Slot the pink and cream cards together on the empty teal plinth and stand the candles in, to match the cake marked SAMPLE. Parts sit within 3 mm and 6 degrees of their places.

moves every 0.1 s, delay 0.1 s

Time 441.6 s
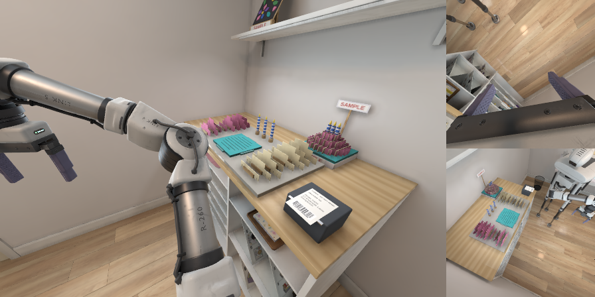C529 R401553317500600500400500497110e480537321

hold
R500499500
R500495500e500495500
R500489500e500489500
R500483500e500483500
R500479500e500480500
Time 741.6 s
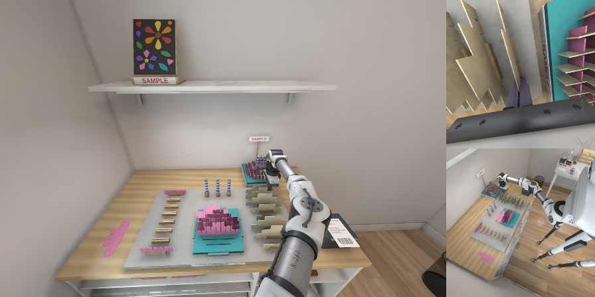C529 R567652404499600500498500600002e559585315

hold
hold
R500499500
R500494500
R500487500
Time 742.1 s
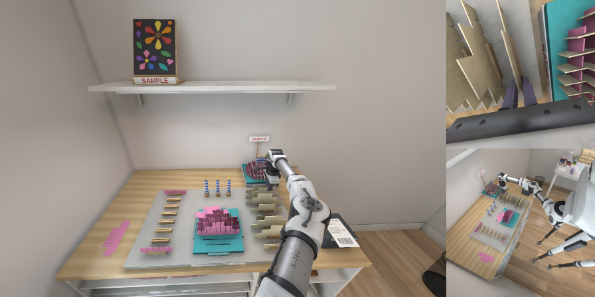C529 R567652404499600500498500600012e559585315

R500474500
R500463499
R495457496
R487459491
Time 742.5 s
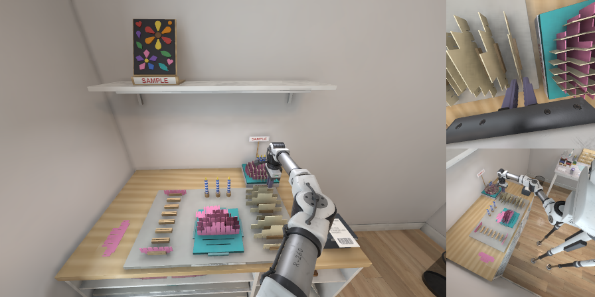C529 R567640404499600500498500600012e560580314

R474467483
R463476477
R457486473
R454493471
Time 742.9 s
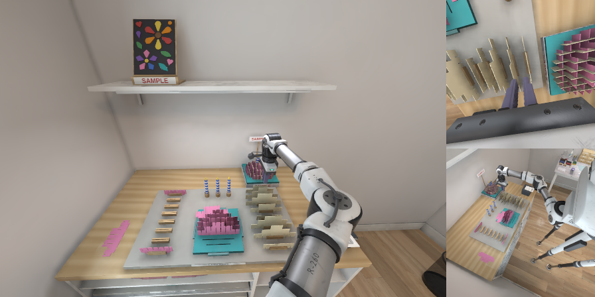C529 R555627397500600500498500600012e566572308

R452498471
R451500471
R451500470
R452500470
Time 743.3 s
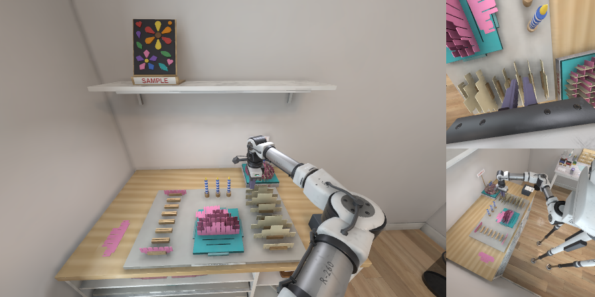C529 R535626385500600501498499600012e571569302

R452500471
R452501471
R452500471
R452500471
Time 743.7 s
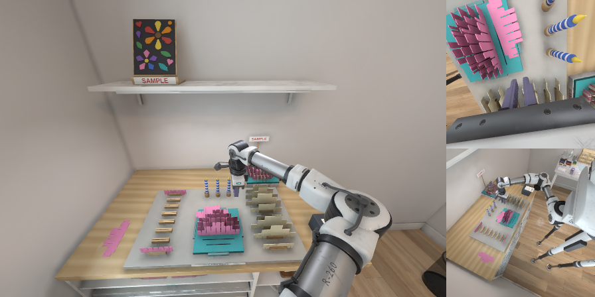C529 R515626373500600501498499600012e571567301

R452500471
R452500471
R453500471
R453501471
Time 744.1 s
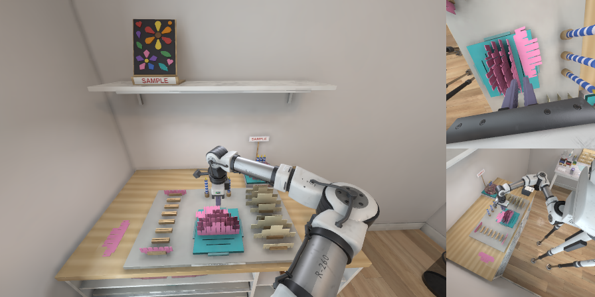C529 R495626361500600501498499600012e568565305

R453502471
R453503471
R453503471e476501521
R453504471
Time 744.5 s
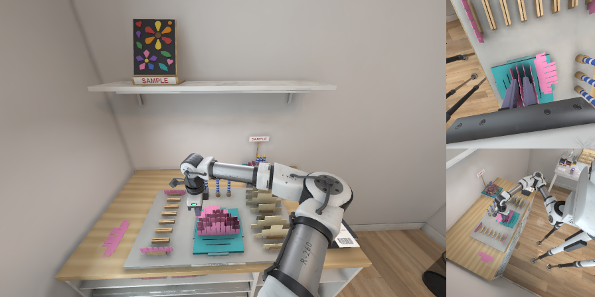C529 R476627349500600501498499600012e560563312

R453506471
R453508471
R454510472
R455512473
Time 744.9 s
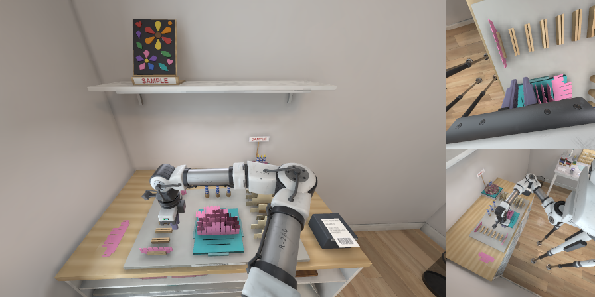C529 R456630337500600501498499600012e547563321

R461517476
R468521480
R480520488
R491515494
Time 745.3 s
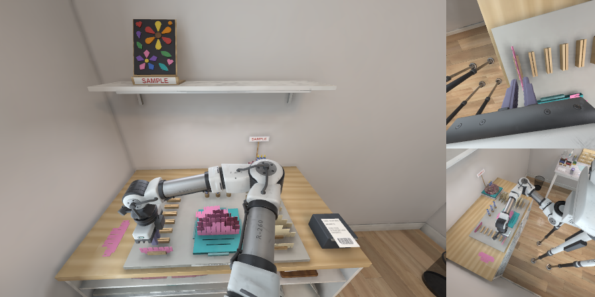C529 R440637328499600501498499600012e531565329

R498508499
hold
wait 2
R500504500
R500509501
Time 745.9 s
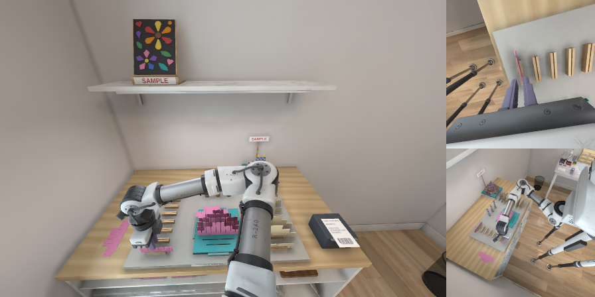C529 R439640327499600501498499600012e529567330

R500517501
R500522501500500499500
R501519501
R500513501
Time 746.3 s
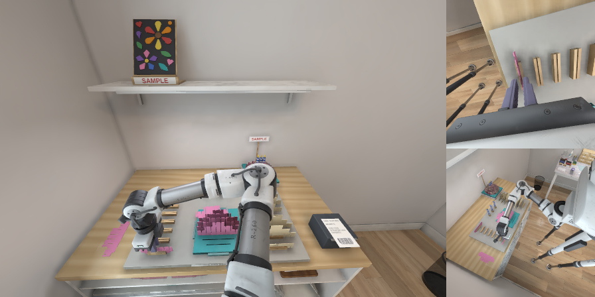C529 R439646328500600501498499600012e528570331

hold
R500502500
hold
hold
R500500500500500500488
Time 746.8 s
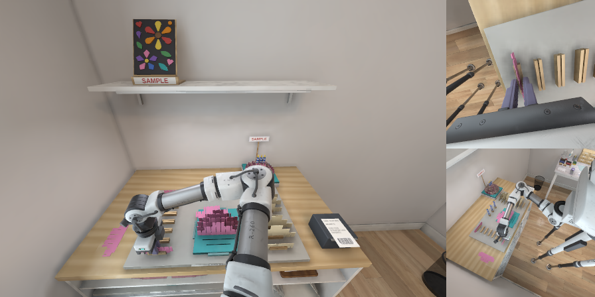C529 R439650328500600501498499600012e527572331

hold
hold
hold
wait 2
R500497500
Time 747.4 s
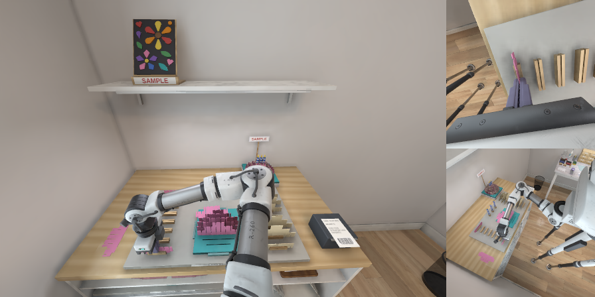C529 R439650328500600501498499600001e527572332

R500491500
R501480500
R503468500
R509459501
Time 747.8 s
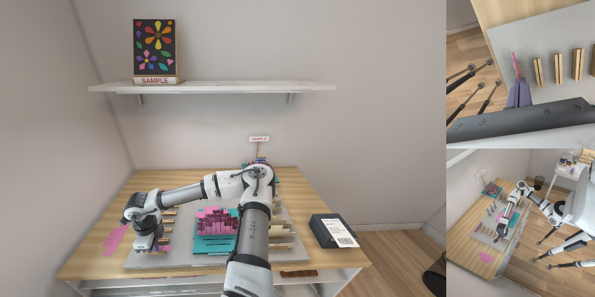C529 R439646328500600501498499600001e528570331

R519455502
R531459503
R541468504e542488478
R548478505e547495474
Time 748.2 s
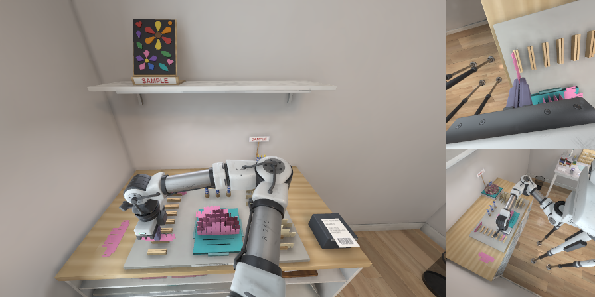C529 R447628328500600501498499600001e537561326

R552487506500500499500e549498470
R554494506e547501467
R555499506
R555501506500501499500
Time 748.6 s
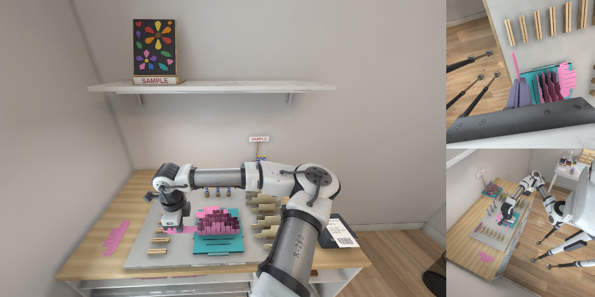C529 R468622331500600501497499600001e556560314

R554503506
R549505505500500499500
R540508504
R527516503
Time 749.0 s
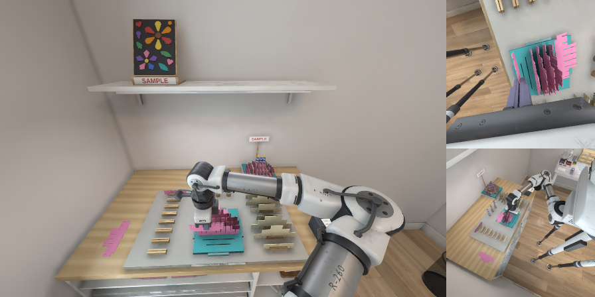C529 R490623333501600501498499600001e573563298

R512529502500500499500
R502538501
R499542500500500499500
R500536500
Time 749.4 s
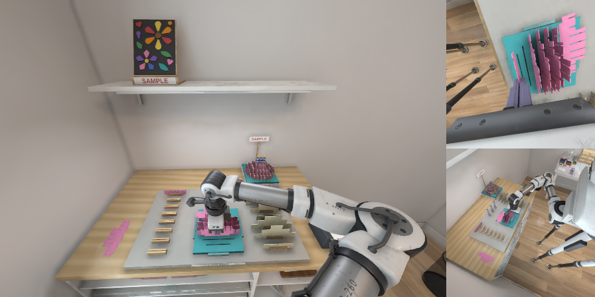C529 R497634334502600501498499600001e577568293

R500525500
R500514500
hold
R500501500
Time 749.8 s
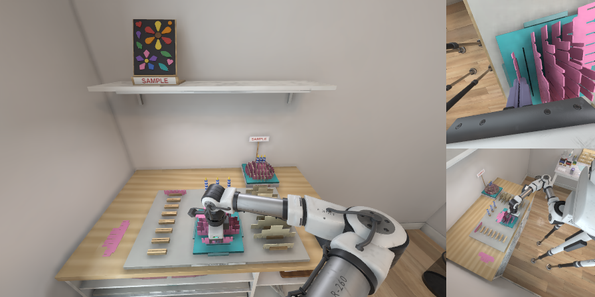C529 R497645334503600501498499600001e577573295

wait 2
R501500500
R502501500
R503503500
R502504500
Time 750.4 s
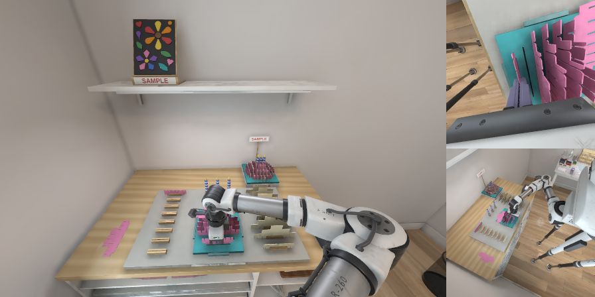C529 R498646334503600501498499600001e577573295

R501505500
R500506500500500501500
R500506500500500502500
R500505500500500502500
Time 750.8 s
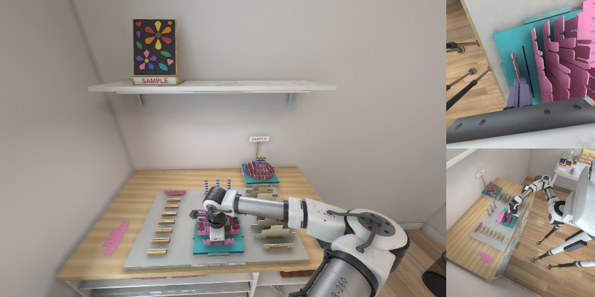C529 R498648334502600501498499600001e577574294

R500503500
hold
hold
hold
R500500500500500500512
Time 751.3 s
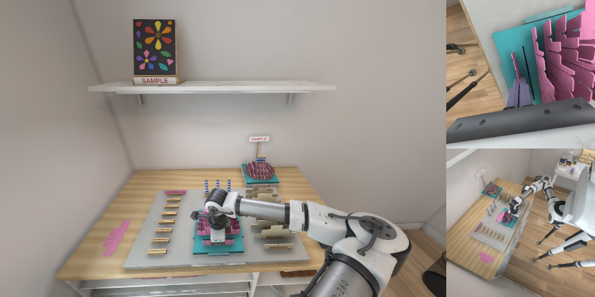C529 R498649334500600501498499600001e578576293

hold
hold
hold
hold
hold
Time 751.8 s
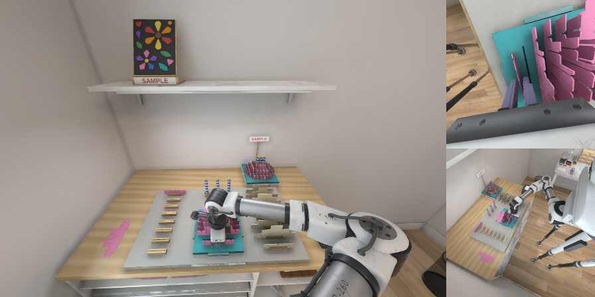C529 R498649334500600501498499600012e578576293

R500497500
R500491500
R500480500e502495497
R500468500e503488495
R500461500
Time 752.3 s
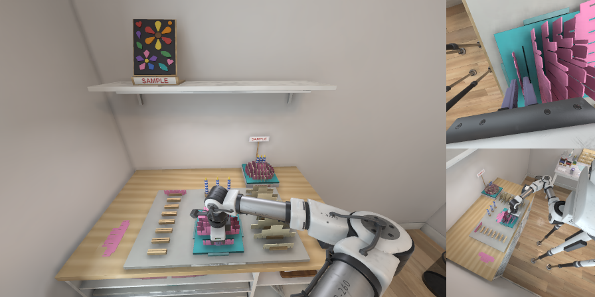C529 R498645334501600501498499600012e578574293

R500461500
R491468501500502500500
R477480502500505500500
R463489504499509500500
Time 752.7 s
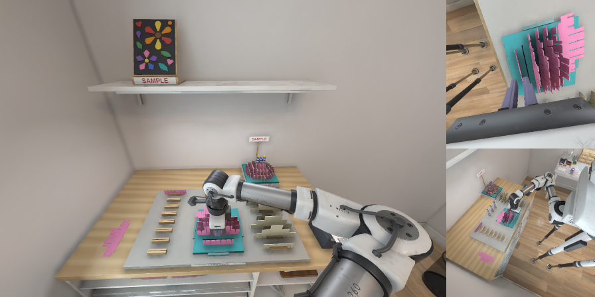C529 R497630334500600501499499600012e577567292

R453494505499514500500
R447495506500518500500
R445497506500520500500
R445498506500522500500
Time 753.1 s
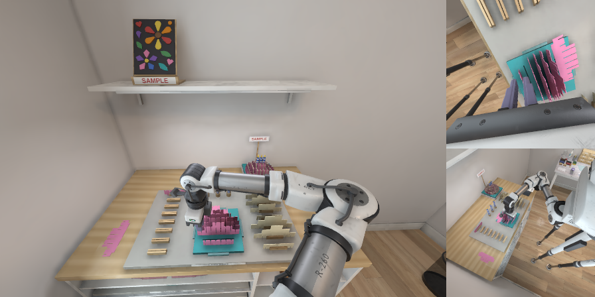C529 R479626336500600501517499598012e564562307

R445499506500524501500
R445499506501526501500
R445499505501526500500
R445500505500527500500
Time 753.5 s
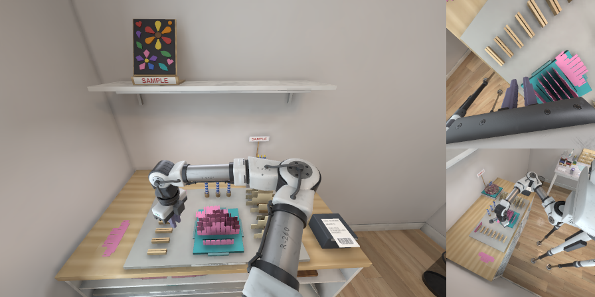C529 R456625338500600501549499587012e544558322

R445500506500527500500
R445501507501527500500
R445503506501526500500
R445505506500526501500
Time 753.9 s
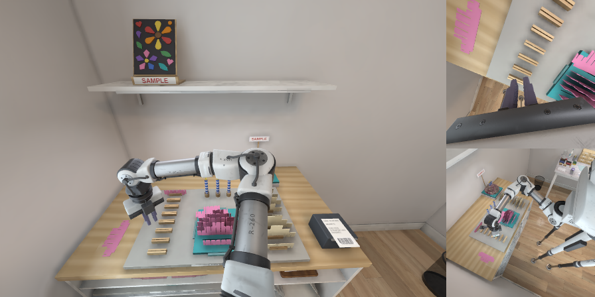C529 R433625341501600501578499562012e521556330

R446506506500525501500e448509507
R446509506501523501500
R447513506501521500500
R448518506501518500500
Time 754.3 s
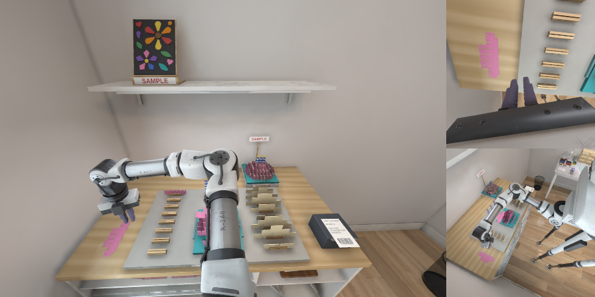C529 R410628343501600500595499531012e498559333

R451524506500515501500
R459530505500512501500
R470535504501508501500
R482533503501504500500
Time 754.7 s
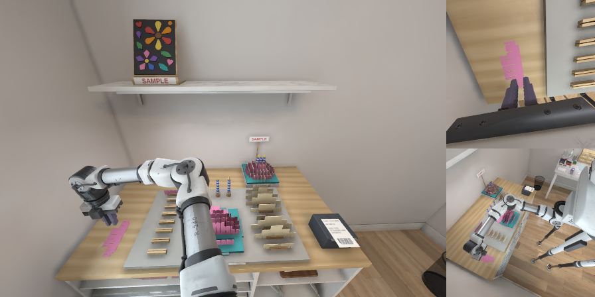C529 R390637345501600500600499508012e478566331

R492524502
R498514501
hold
hold
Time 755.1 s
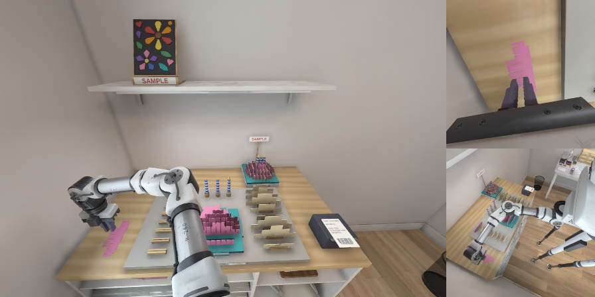C529 R385648346501600501600499504012e471573330

hold
R500500500500500500540
R500500500500500500540
R500500500500500500540
R500500500500500500540
R500500500500500500540
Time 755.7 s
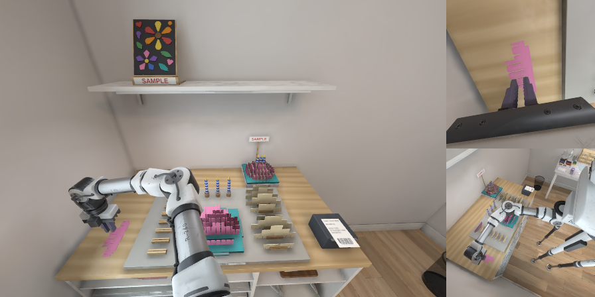C529 R385648346501600501600499504015e472573330

R500500500500500500540
R500500500500500500528
hold
hold
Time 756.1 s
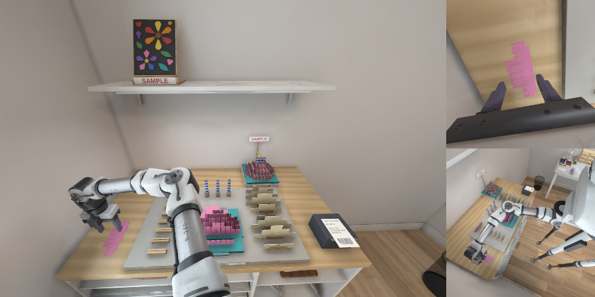C529 R385648346501600501600499504071e472573330

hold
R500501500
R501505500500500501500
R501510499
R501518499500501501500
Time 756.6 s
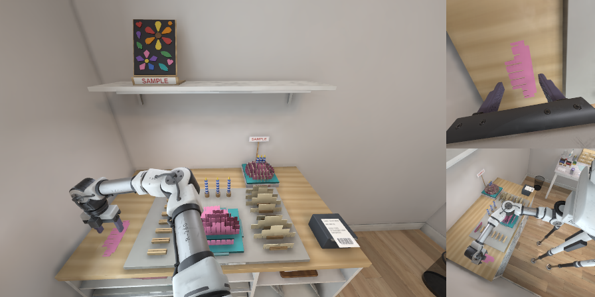C529 R385650346500600501600500504072e472573330

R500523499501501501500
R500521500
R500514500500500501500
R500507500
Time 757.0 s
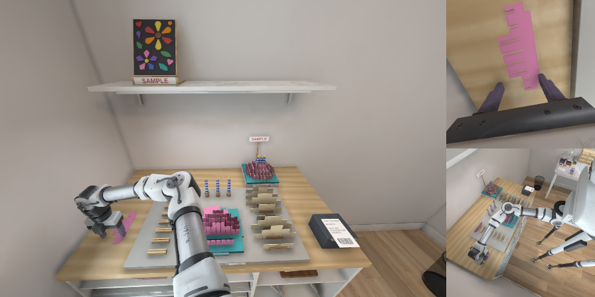C529 R385658346499600501600501503072e472577331

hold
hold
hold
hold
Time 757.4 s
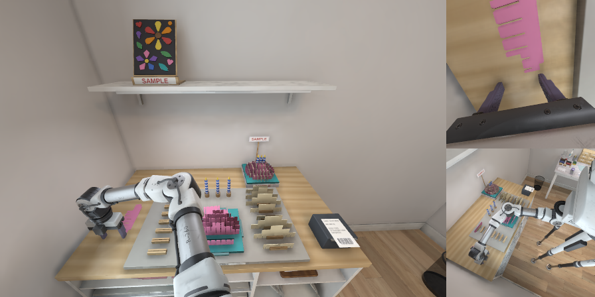C529 R385659346498600501600502503072e472578331

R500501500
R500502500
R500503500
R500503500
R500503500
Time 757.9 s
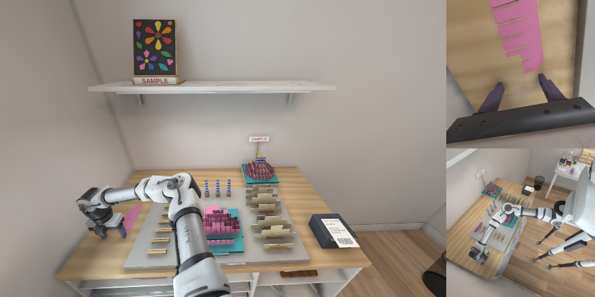C529 R385659346498600501600502503072e472578331

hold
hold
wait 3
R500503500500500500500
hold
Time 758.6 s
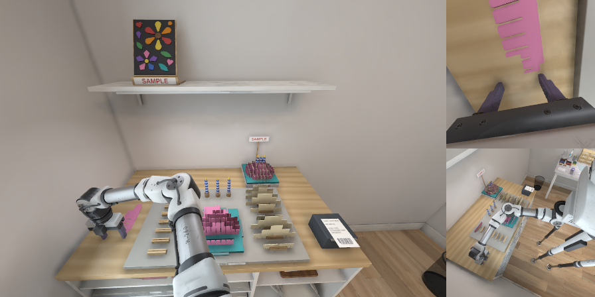C529 R385660346499600501600501503072e472579331

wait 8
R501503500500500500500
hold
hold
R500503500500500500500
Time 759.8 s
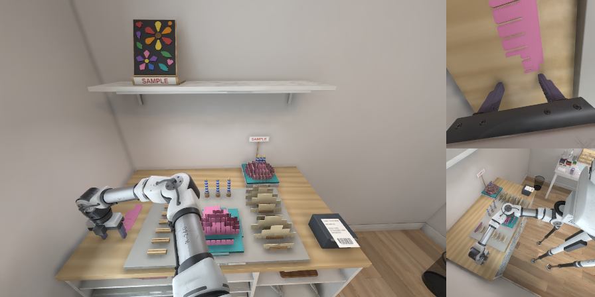C529 R385660346500600501600500503072e471579331

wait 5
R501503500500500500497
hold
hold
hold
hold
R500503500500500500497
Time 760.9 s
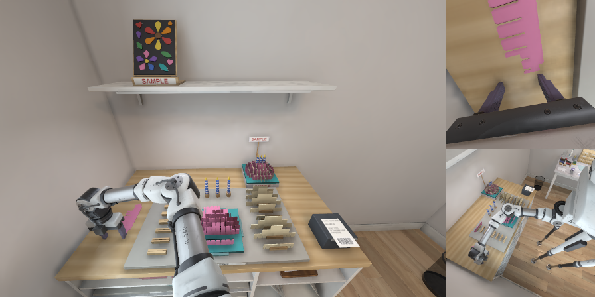C529 R385660346500600501600500503069e471579331

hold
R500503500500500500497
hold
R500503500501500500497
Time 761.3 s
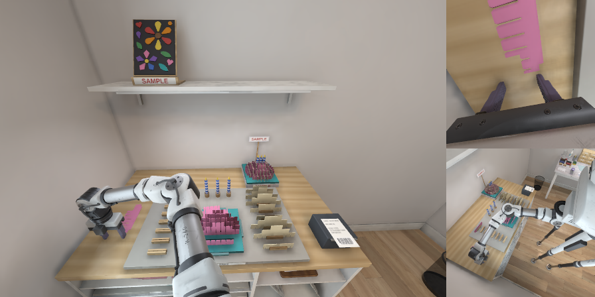C529 R385660346500600501600500503065e471579331

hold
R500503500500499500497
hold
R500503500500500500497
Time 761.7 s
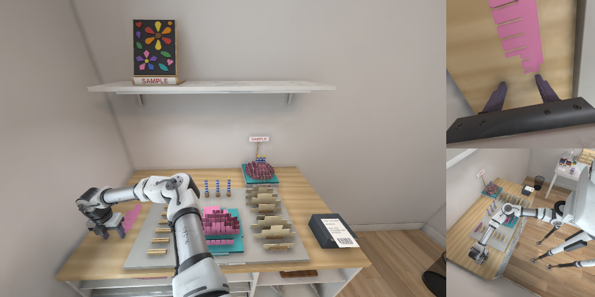C529 R385660346500600501600500504059e471579331

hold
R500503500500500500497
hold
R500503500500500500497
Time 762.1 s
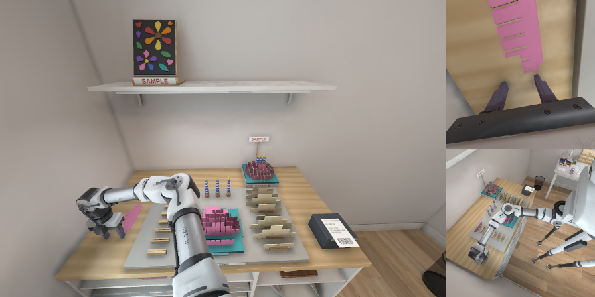C529 R385660346500600501600500504055e471579331

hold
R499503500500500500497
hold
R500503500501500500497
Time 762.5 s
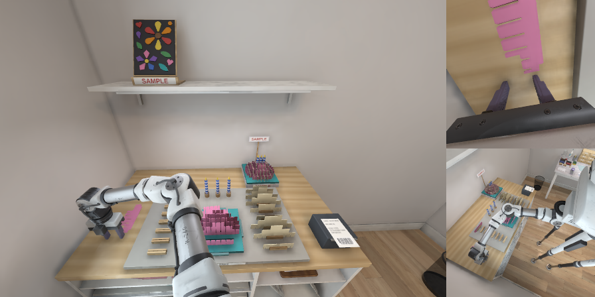C529 R385660346500600501600500504049e471579331

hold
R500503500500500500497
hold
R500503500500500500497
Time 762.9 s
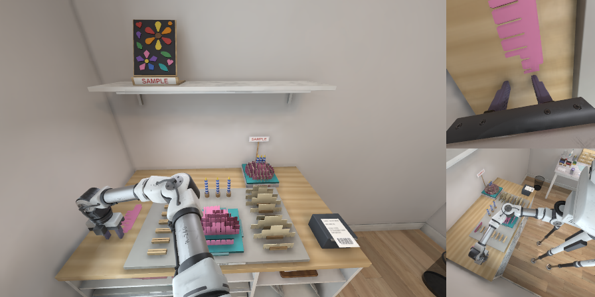C529 R385660346500600501600500504045e471579331

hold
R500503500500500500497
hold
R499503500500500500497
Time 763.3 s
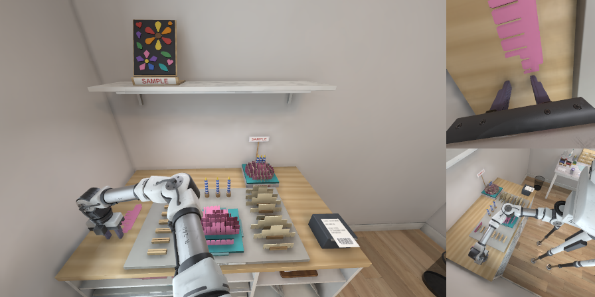C529 R385660346500600501600500504040e471579331

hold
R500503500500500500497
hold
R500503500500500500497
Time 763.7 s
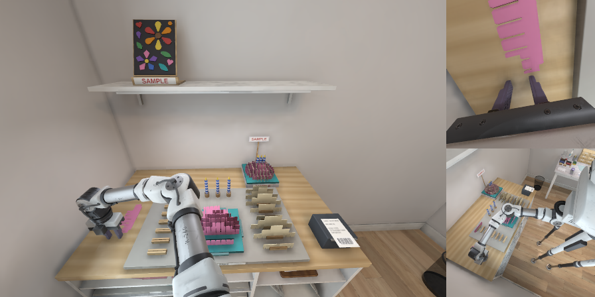C529 R385660346500600501600500504035e471579331

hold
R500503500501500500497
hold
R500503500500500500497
